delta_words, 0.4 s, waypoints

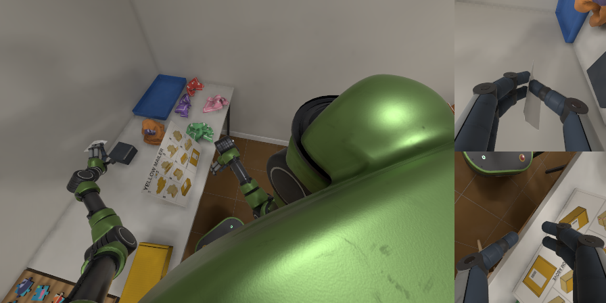R -53 823 344, -41 87 -29, -71 -50 -49, 32, tips 0 -25 146, 12 24 147, -12 24 146. L -664 688 425, -27 1 96, 0 100 -1, 0, tips 0 5 143, 12 -7 146, -12 -7 146. Base. Camera 948, 0 87 50, 100 0 0

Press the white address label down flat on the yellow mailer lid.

R up 2 near 4 tipaway 0 open 1t500500500i500500500m500500500 L up 2 near 4 tipaway 0 open 1t500489495i500511495m500510495 B437510607
